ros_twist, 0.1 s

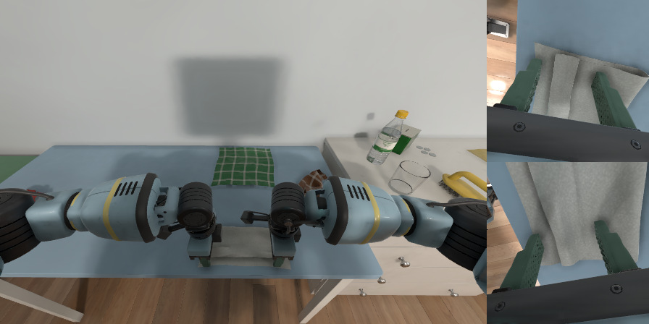R 427 -90 817, 0 0 -100, 100 -1 0, 56. L 427 98 817, 0 0 -100, 100 -2 0, 56. Base. Head 0 40. Camera 193 0 1336, 77 0 -64, 0 -100 0

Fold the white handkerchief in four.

right_twist: {linear: {x: -0.035, y: 0.003, z: -0.002}, angular: {x: 0.00, y: 0.00, z: 0.00}}
right_gripper: {position: 0.056}
left_twist: {linear: {x: -0.036, y: 0.000, z: -0.009}, angular: {x: 0.00, y: 0.00, z: 0.00}}
left_gripper: {position: 0.056}
cmd_vel: {linear: {x: 0.000, y: 0.000}, angular: {z: 0.00}}
head: {pan: 0.00, tilt: 0.00}
